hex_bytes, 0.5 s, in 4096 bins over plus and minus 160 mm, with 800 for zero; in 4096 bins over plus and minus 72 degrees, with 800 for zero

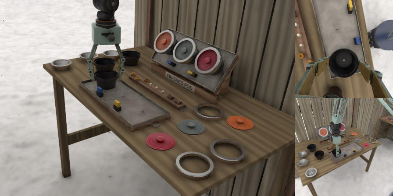R -165 608 1386, -1 100 0, -96 -1 -27, 114. Base. Camera 679, 2 46 89, 100 -5 0

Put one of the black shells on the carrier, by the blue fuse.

80180280B800800800498800800800
